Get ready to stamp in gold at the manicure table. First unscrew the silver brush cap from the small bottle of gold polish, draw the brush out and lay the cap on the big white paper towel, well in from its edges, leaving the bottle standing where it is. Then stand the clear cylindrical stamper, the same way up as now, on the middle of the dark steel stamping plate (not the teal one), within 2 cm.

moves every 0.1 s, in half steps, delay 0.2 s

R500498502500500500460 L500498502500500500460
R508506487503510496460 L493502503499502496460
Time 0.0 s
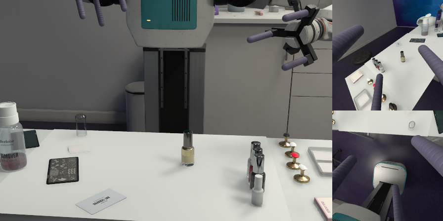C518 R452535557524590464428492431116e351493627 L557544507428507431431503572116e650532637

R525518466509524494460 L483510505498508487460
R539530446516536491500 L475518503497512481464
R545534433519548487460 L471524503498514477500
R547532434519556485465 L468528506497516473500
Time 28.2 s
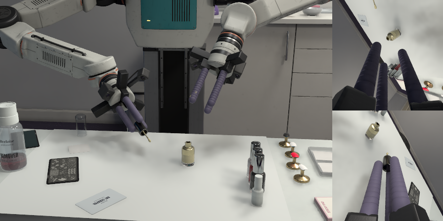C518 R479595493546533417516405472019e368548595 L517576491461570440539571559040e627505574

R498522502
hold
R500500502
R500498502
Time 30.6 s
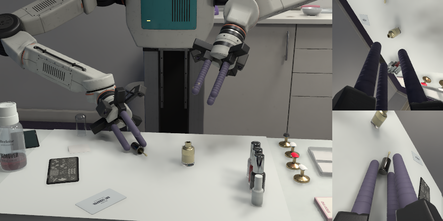C518 R478602493546533417516405472034e369551595 L518574492461570441539571559040e627504574

R485462524
R476454530510504502500
R467456533524510504500
R465460534529512506500
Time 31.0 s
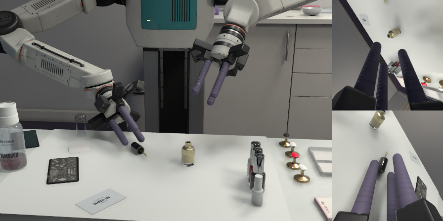C518 R475598496546534418516406470034e365545597 L518574492461570441539571559040e627504575

R461464535533512508500e481426503
R457468535537516509500e486428501
R455470536539518509500
R448472539541520512500
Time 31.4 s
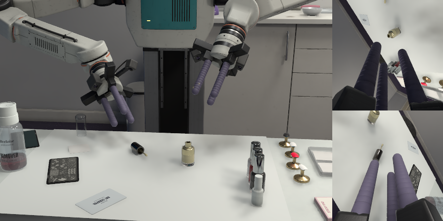C518 R467589503536553423516416449034e360528598 L518574492461570441539571559040e627504574

R439474544546524513500e496444501
R432478550548528515500e500452502
R423482555548530517500
R421490552544528516500
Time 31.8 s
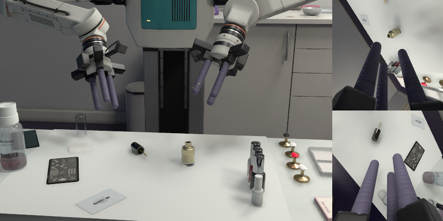C518 R455583512519577439511437423034e359515600 L518574492461570441539571559040e627504574

R431500542534522513500
R450510529522516510500
R475506512511508506500
hold
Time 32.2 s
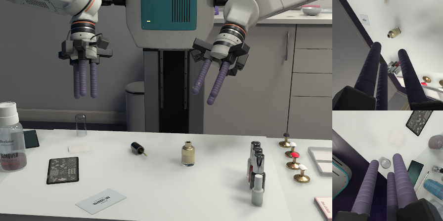C518 R439582522502592461500461408034e358509602 L518574492461570441539571559040e627505575

R500498502
hold
hold
hold
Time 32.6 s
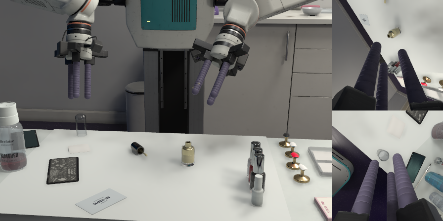C518 R437583523500593464499464407034e358509602 L518574492461570441539571559040e627505575

R503516496500500500519
R505534493
R507548487500498500500
R505554483
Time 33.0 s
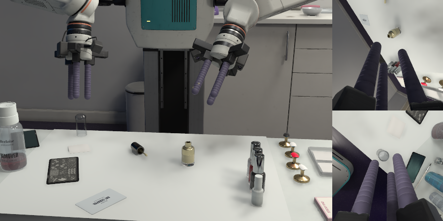C518 R438586522499593464499464407043e359510600 L518574492461570441539571559040e627505575

R503552484e510532481
R501546486e509526483
R500534488e509520485
R500522492e508512489
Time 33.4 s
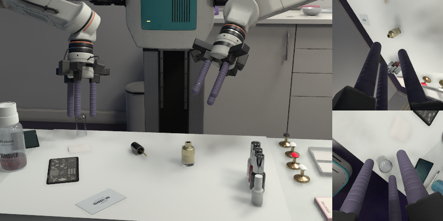C518 R439598519500593465500465407053e361515596 L518574492461570441539571559040e627504575

R498512498500500500500
hold
hold
hold
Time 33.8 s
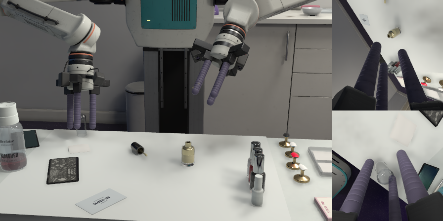C518 R438602517500594465500465406053e362516595 L518574492461570441539571559040e627504574

R500498500500500500476
hold
R502498502
hold
